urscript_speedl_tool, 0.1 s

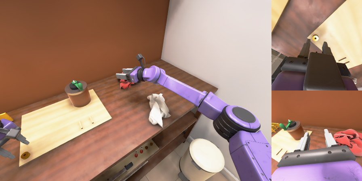R -80 359 569, -84 26 49, 50 0 86, 50. L -452 457 194, 0 100 1, 31 -1 95, 44. Base. Camera 531, 0 65 76, 100 0 0

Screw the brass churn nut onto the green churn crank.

speedl(in_tool([0.000, 0.000, 0.000, 0.00, 0.00, 0.00]), a=5) # right
rq_move(118) # right
speedl(in_tool([0.000, 0.000, 0.000, 0.00, 0.00, 0.00]), a=5) # left
rq_move(137) # left
set_base([0.000, 0.000, 0.00])
